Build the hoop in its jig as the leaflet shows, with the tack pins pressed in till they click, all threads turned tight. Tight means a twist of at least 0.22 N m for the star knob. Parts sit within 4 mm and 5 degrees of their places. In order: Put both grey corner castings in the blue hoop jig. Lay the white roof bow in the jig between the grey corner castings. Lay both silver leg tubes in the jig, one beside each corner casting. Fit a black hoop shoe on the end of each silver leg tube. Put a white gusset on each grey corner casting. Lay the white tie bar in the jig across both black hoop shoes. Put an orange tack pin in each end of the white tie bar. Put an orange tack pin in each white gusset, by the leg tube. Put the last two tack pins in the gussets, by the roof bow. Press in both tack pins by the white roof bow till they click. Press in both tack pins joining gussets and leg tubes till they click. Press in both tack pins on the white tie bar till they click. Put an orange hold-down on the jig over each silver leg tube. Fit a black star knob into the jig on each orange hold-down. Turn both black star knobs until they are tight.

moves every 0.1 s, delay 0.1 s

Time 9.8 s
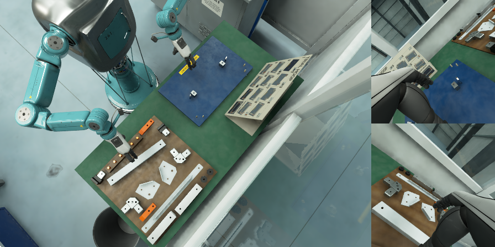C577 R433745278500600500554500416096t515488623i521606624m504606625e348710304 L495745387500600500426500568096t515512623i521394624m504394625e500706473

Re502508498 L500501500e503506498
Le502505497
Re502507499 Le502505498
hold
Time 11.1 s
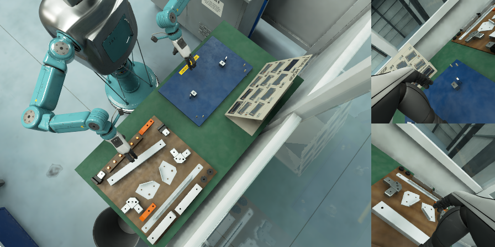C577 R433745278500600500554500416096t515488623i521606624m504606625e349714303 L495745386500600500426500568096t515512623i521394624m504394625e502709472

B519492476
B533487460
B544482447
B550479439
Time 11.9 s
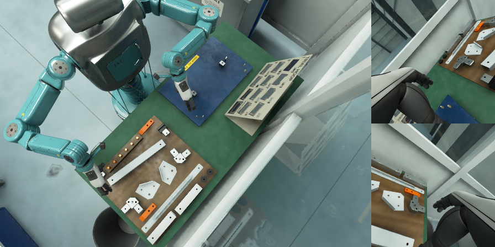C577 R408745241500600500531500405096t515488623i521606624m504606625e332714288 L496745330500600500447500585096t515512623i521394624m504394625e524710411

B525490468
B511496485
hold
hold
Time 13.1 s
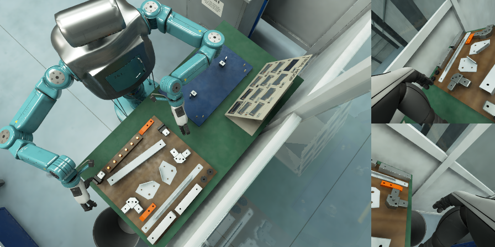C577 R398746229500600500519500402095t515492624i521602625m504602625e328716282 L492746306500600500458500591095t515509624i521398625m504398625e527710385

R536532482500507500500t500505501i500499500m500499500 L498532460500513500500t500497500i500501500m500501500
R536535481499507500500t500514501i500492501m500496500 L499535459499514500500t500487501i500508501m500504500
R536536482499507500500t500501500i500501500m500499500 L499536460499513500500t500498500i500500499m500501500
R536536483499507500500t500510500i500493500m500495500 L498536460499513500500t500488500i500507500m500505500
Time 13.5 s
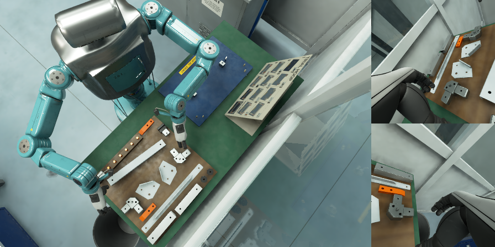C577 R412759221500600501510501400074t515504625i521592626m504594625e344725276 L491759290500600501475499597076t515498625i521408626m504406625e522717377

R535535482499507500500t500496499i500502499m500498500 L498535460499513500500t500503499i500498499m500502500
R533533483499506500500t500501500i500499500m500498500 L498533463499512500500i500499500
R525525487499504500500t500495500i500501500 L499525472499509500500i500499500
R516516492499503500500t500497500 L499515482499506500500
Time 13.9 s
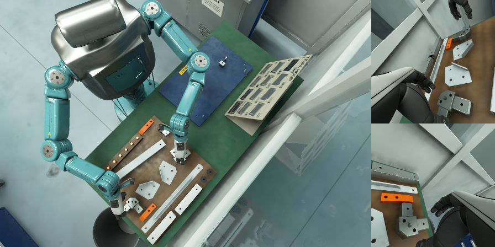C577 R427773214500600501500501400068t515507625i521590626m504590625e363732274 L491773273500600501494499600068t515494624i521410625m504410625e511724367

R507506496 L499507491
R502502499
hold
L500500500499500500500
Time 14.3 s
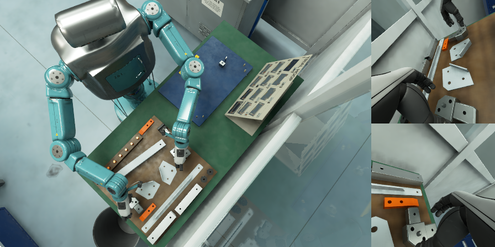C577 R431777212500600500497500400070t515504625i521589626m504590625e369734275 L490778269500600501499499600070t515496624i521411626m504410625e506725363

hold
hold
R500503501500499500500 L500503501
R500508501 L500508501
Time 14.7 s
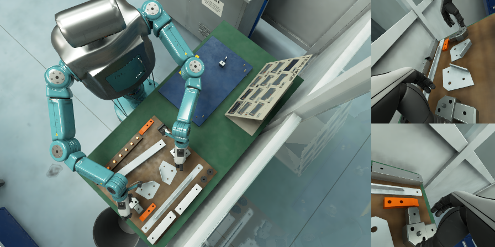C577 R431778212500600500497500400070t515504625i521589626m504590625e369734275 L490778269500600500499500600071t515496624i521411626m504410625e506726364

R500515501501499500500e499502501 L500515500e498504500
R500520500 L499520500
R500522499 L500523500
R500522500 L500522500
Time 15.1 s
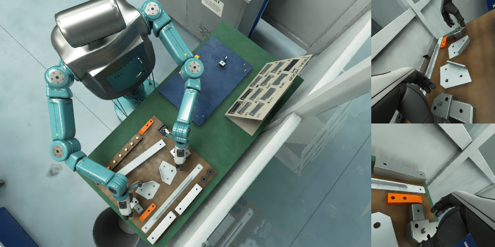C577 R431783212500600500499500400070t515504625i521589626m504590625e369735275 L490783269500600500499500600071t515496624i521411626m504410625e505728364

R500516501 L500516500
R500510501 L500509500
R500505500 L500504500
hold
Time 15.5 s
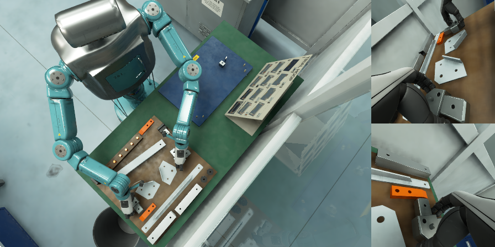C577 R431790212500600501499501400070t515504625i521589626m504590625e369738276 L490790269500600500499500600071t515496624i521411626m504410625e504731363

hold
Rt500501500i500499500m500497500 Lt500496500i500502500m500503500
Rt500506500i500494500m500492500 Lt500490500i500508500m500508500
Rt500510500i500490500m500488500 Lt500487500i500511500m500512500
Rt500509500i500490500m500488500 Lt500488500i500511500m500512500
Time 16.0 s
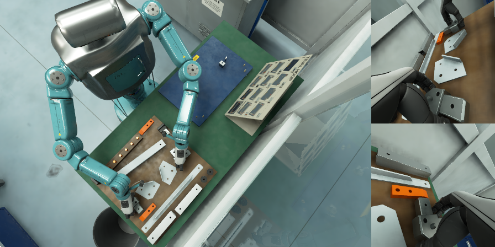C577 R431791212500600501499501400066t515506625i521588626m504586625e369738276 L490791269500600500499500600064t515492624i521413626m504413625e503731363

Rt500509500i500489500m500499500 Lt500502500i500512500m500512500
Rt500498500i500496500m500500499 Lt500496500i500502500m500501500
Rt500509499i500496499m500497499 Lt501483498i500507499m500503499
Rt501520497i500490498m500491498 Lt502469495i500510498m500503498
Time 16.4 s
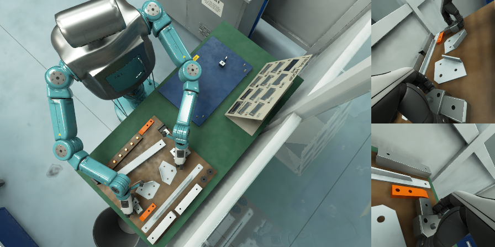C577 R431791212500600500499500400054t515511625i521578626m504581625e369738276 L490790269500600500499500600052t515491624i521424626m504423626e503731363

R501499500t502528495i500485497m500489498 L500499500t502470494i499514497m500507498
R500494500 L500495500t502470493i499518496m500512497
R500487500t501529494i500482496m500486497 L500487500i499519496
R500474500 L501474500
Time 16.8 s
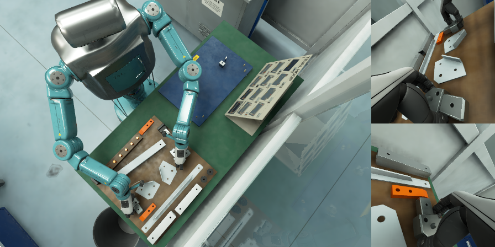C577 R431790212500600501499501400050t516513625i521577625m505579625e369738276 L490790269500600500499500600049t515485624i521421626m504420626e504731364

R500463500 L500464500
R500459500 L500459500
R500462500 L499461500e507478499
R500473501 L500472500
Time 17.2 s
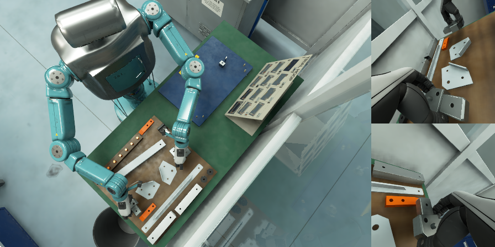C577 R431777212500600500499500400050t516513625i521577625m505578625e368733275 L490777269500600500499500600049t516485624i521422625m504420626e507726364

R500483501 L501484501
R500492500e500493498 L500492501
hold
hold
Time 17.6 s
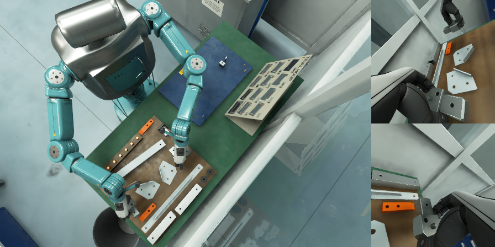C577 R431769212500600501499501400050t516513625i521577625m505578625e368730273 L490769269500600500499500600049t516485624i521422625m504420626e508721364

hold
L500499500t501472493
hold
R500498501
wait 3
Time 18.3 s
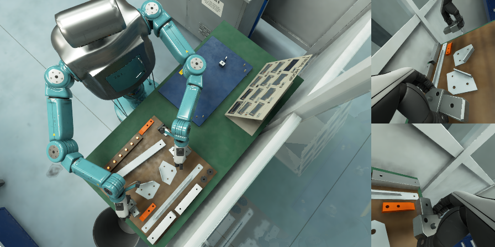C577 R431769212500600501499501400050t516513625i521577625m505578625e368730273 L490769269500600500499500600049t515485624i521422625m504420626e508721364

B500500503
B500498513
B501496526
B502495539
B503494550
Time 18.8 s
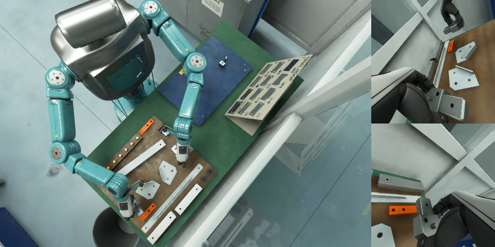C577 R438769213500600501503501400050t515513625i521577625m505578625e373730271 L495769272500600500495500600049t515485624i521422625m504420626e509721367

B504493559
B505491566
B505491570
Lt500471493m501512497 B505491572
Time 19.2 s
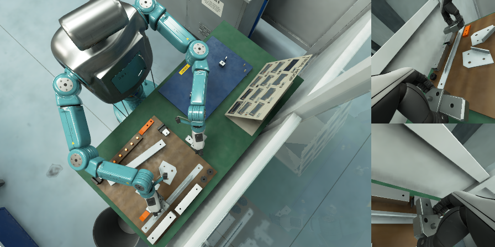C577 R474769220500600501523501403050t515513625i521577625m505578625e402730263 L518769289500600500475500597049t515485624i521422625m504420626e512721388

R499498501499500499500 B505491571
B504491568
B504492562
B503493553
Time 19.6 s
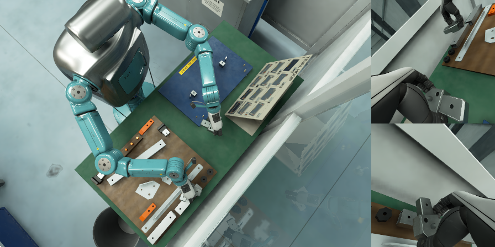C577 R506769233500600500542500409050t515513625i521577625m505578625e422730261 L535769310500600500456500590049t514485624i521422625m504420626e510721403

B503494543
L499499500501500499500 B502496532
B501498519
hold
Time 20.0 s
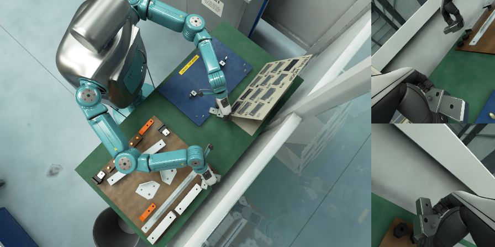C577 R527769247500600500554500416050t515513625i521577625m505578625e440730263 L545769326500600500444500583049t514485624i521422625m504420626e507721415

hold
L500498500500500500500
Lt503471494
hold
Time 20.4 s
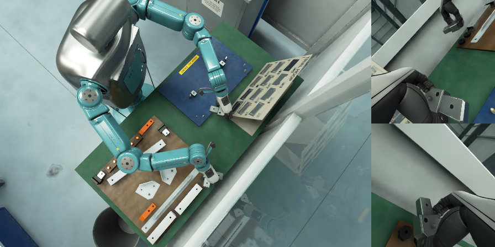C577 R528769248500600500555500416050t515513625i521577625m505578625e441730263 L545769327500600500443500582049t514485624i521422625m504420626e507721416

hold
hold
R499499503500498500500 L503499506500497500500
R499498506500494500500 L507499514500494500500
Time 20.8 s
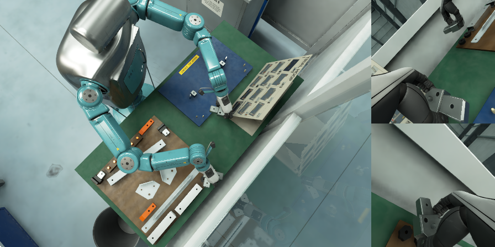C577 R528769248500600500555500416050t515513625i521577625m505578625e441730263 L545769328500600500443500582049t515485624i521422625m504420625e507721416

R498498511500489500500 L513499526500490500500
R498498516500485500500 L519498536500485500500
R498499520500483500500 L523498542500482500500
R498499520500482500500 L524499545500481500500
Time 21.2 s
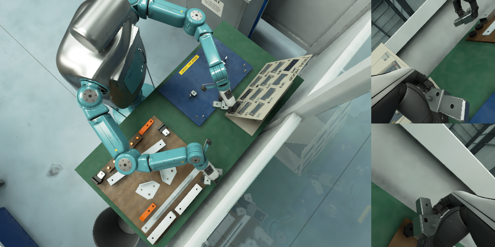C577 R527769252500600500567500425050t515513625i521577625m505578625e438730261 L551769338501600500432501573049t515485625i521422625m504420625e509721424

R497499521500481500500 L525499546500480500500e504497529
R497499520500480500500 L525499546501480501500e502495526
R498498520500480500500 L525498546501480501500e501495523
R498498520500481500500 L525498546500481500500
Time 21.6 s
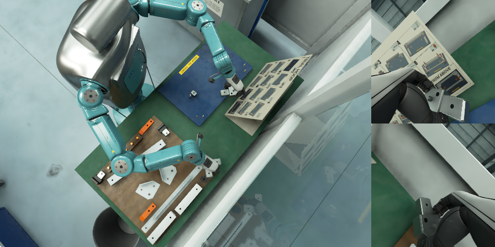C577 R526769261500600500585500447050t515513625i521577625m505578625e434731259 L562769357500600500414500550049t515485625i521422625m504420625e511720437

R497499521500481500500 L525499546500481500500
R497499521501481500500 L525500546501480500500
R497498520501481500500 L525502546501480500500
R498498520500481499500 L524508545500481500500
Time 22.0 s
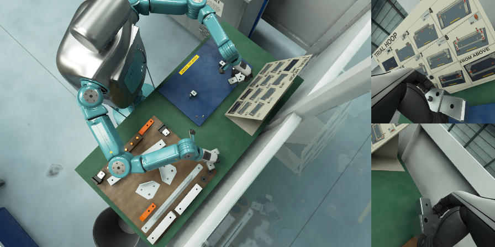C577 R525769270500600500596500473050t515513625i521577625m505578625e432731258 L572769377500600500403500523049t515485625i521422625m504420625e510720446

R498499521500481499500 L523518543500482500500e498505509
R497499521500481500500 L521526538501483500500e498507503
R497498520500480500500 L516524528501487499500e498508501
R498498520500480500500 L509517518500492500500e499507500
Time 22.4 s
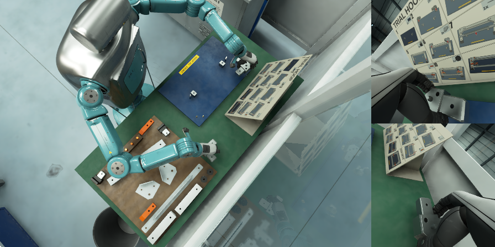C577 R524769279500600500600500501050t515513625i521577625m505578625e431731258 L582777395500600500400500496049t515485625i521422625m504420625e509722450

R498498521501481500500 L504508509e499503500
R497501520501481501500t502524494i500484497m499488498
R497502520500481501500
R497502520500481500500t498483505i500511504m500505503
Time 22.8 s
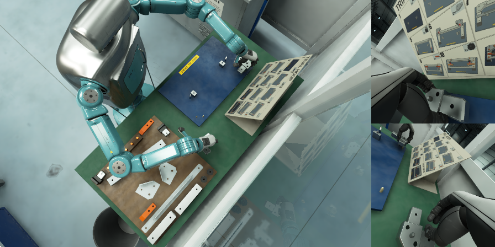C577 R523769287500600500595500530007t517540619i521559622m504565622e433731259 L585781400500600500401500489049t515485625i521422625m504420625e509724449

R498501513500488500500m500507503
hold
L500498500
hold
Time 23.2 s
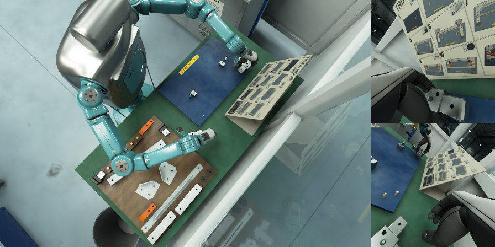C577 R523769293500600500588500547029t515526624i521569625m504569625e435732260 L585782400500600500401500489049t515485625i521422625m504420625e509724449

R500500500500500500500 L500499500
Ri500501500m500501500
R498500500500502500500t501494500i500506500m500507500 L499495500
R497500501500504500500t501488500i500512500m500512500 L498488500500499500500
R494500502500508500500t500484500i500516500m500516500 L499478500
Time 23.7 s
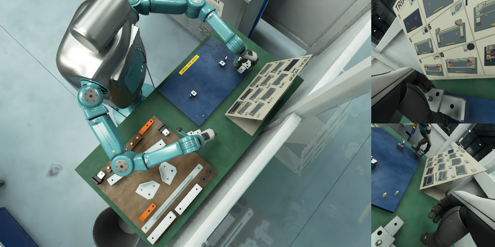C577 R523769293500600500589500546034t515522624i521572626m504572625e434732260 L585781400500600500401500489049t515485625i521422625m504420625e509724450

R491499503500512500500t500485500i500514500m500514500 L500471499
R489499503500515500500 L499474499
R488500503500517500500 L499481500
R488501503500518500500 L500490501
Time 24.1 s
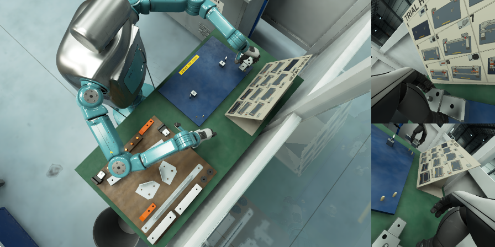C577 R519769294500600500596500528070t515505624i521589626m504589625e430733258 L584771400500600500401500488049t515485625i521422625m504420625e510720451

R488500504500518500500
R488500504500518500500
R487500504500518500500
R487503504500518500500
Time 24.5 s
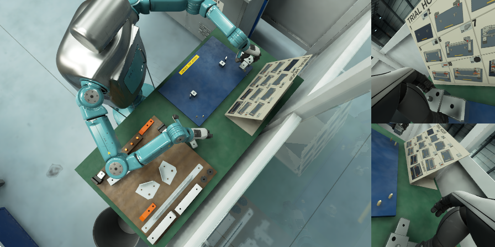C577 R514769295500600500600500505071t515504624i521589626m504590625e428733257 L585769400500600500401500488049t515485625i521422625m504420625e510719451

R488508504500518501500
R489516504500517501500
R490523503500515500500
R492523503500511500500
